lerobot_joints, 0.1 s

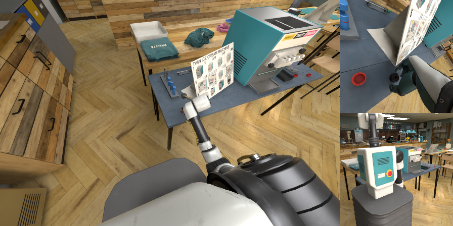R joints 7 13 107 -15 -86 50, 445 -370 746, 0 0 -100, 64 -76 0, 25, tips 15 19 124, 15 75 126, 7 43 74, -9 40 65, -21 39 59. Torso joints 278. Base. Head -20 52. Camera 104 -29 1364, 51 -21 -83, -34 -94 3
{"j1.pos": 7.3, "j2.pos": 13.2, "j3.pos": 107.0, "j4.pos": -15.2, "j5.pos": -85.6, "j6.pos": 50.1, "grip.pos": 26, "thumb_x.pos": 15.1, "thumb_y.pos": 19.4, "thumb_z.pos": 124.1, "index_x.pos": 15.0, "index_y.pos": 74.8, "index_z.pos": 125.7, "middle_x.pos": 6.6, "middle_y.pos": 43.2, "middle_z.pos": 73.7, "ring_x.pos": -9.5, "ring_y.pos": 40.4, "ring_z.pos": 65.5, "little_x.pos": -21.5, "little_y.pos": 39.3, "little_z.pos": 59.1, "t1.pos": 278.1, "forward.pos": 0.0, "left.pos": 0.0, "turn_left.pos": 0.0, "pan.pos": -20.0, "tilt.pos": 51.7}

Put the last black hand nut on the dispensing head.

{"j1.pos": 7.3, "j2.pos": 13.2, "j3.pos": 107.0, "j4.pos": -15.3, "j5.pos": -85.5, "j6.pos": 50.2, "grip.pos": 24, "thumb_x.pos": 15.2, "thumb_y.pos": 21.5, "thumb_z.pos": 124.1, "index_x.pos": 15.0, "index_y.pos": 71.8, "index_z.pos": 125.7, "middle_x.pos": 5.8, "middle_y.pos": 43.2, "middle_z.pos": 73.3, "ring_x.pos": -9.5, "ring_y.pos": 40.4, "ring_z.pos": 65.5, "little_x.pos": -21.5, "little_y.pos": 39.3, "little_z.pos": 58.9, "t1.pos": 278.1, "forward.pos": -0.1, "left.pos": 0.1, "turn_left.pos": 0.0, "pan.pos": -20.0, "tilt.pos": 51.7}
